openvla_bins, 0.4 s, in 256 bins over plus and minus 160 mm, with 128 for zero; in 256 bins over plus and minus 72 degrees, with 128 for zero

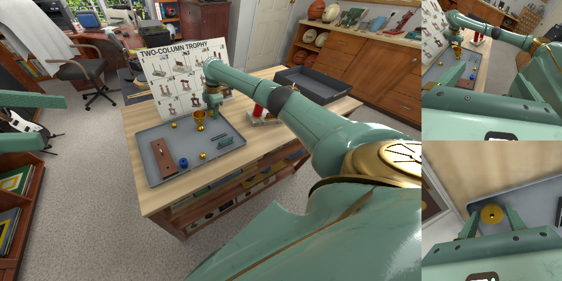R 8 -136 695, -1 66 76, 42 69 -59, 58. L -233 -32 197, 84 -6 53, 47 56 -69, 110. Camera 455, 0 -65 -76

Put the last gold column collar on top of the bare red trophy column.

128 128 128 128 128 128 12 128 128 128 128 128 128 255
